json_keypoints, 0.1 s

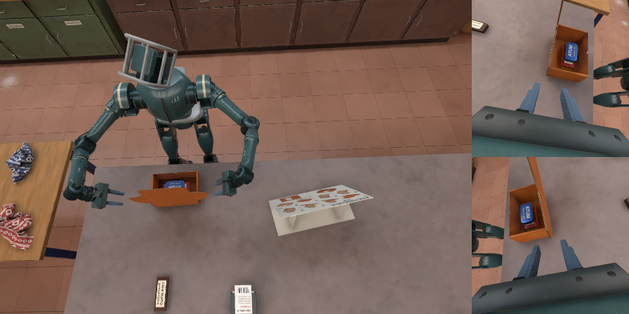R 573 -234 210, 1 65 -76, 100 -3 -1, 40. L 573 236 217, -2 -66 -76, -100 3 0, 40. Base. Camera 965 343 1414, -42 0 -91, 9 100 -4
{"right": {"points": [571.6, -312.4, 300.9, 542.8, -233.5, 210.0, 603.1, -235.2, 209.5]}, "left": {"points": [574.8, 314.7, 307.5, 542.5, 237.0, 216.7, 603.0, 235.1, 217.0]}, "base": [0.0, 0.0, 0.000]}

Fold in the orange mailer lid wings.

{"right": {"points": [570.8, -312.3, 301.0, 542.3, -233.4, 210.0, 602.5, -235.3, 209.5]}, "left": {"points": [580.2, 292.4, 304.4, 548.1, 214.8, 213.4, 608.5, 212.9, 213.8]}, "base": [-0.1, 0.0, 0.000]}
